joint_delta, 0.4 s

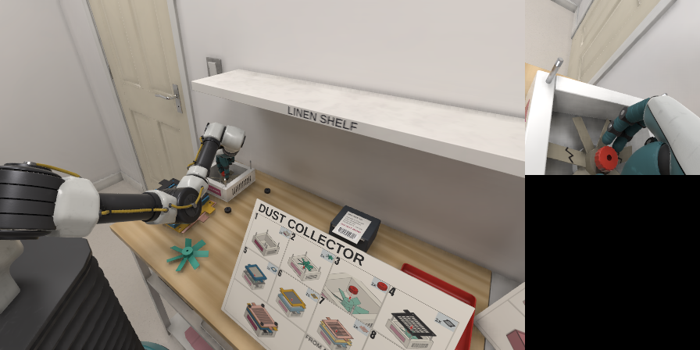R joints 48 24 66 40 -81 -36, 633 -375 63, 0 0 -100, 88 47 0, 31, tips 15 23 125, 23 69 125, 7 70 125, -10 41 64, -21 39 58. Torso joints 291. Base. Camera -265 -561 647, 83 3 -55, 3 -100 -1

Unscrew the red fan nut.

R433407596132541998500t500500500i500499500m500500500r500500501l500500501 B500500500
